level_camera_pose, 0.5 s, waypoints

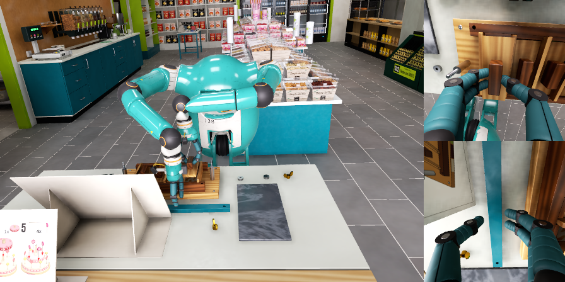R -161 642 960, -1 100 -1, 5 1 100, 36, tips 0 -27 146, 12 26 147, -12 26 147. L -118 578 1134, 6 100 0, -100 6 5, 15, tips 0 18 145, 12 -15 146, -12 -15 146. Base. Camera 696, -2 40 91, 100 5 0
R460660490499600499505501600036t500500500i500500500m500500500 L471644533506600500400506505015t500500500i500500500m500500500 B500500500

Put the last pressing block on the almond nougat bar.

R460660490499600499505501600035i500500499 L471648534506600500400506504000t500468483i500527487m500525488
